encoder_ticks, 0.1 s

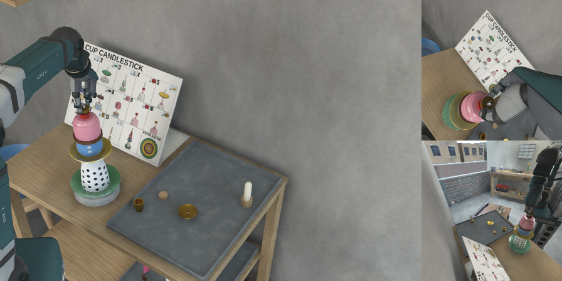R joints -72 5 92 59 6, 197 470 321, -13 -20 -97, 39 89 -24, 14, tips 14 27 124, 16 67 125, 6 43 68. Torso joints 501. Base. Camera 422 -650 1121, 8 76 -64, 100 -9 3
1233,2108,3097,2720,2118,14,14,27,124,16,67,125,6,43,68,501,0,0,2048

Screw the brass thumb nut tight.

1252,2055,3179,2648,2433,0,16,37,122,17,58,123,6,44,66,501,0,0,2048
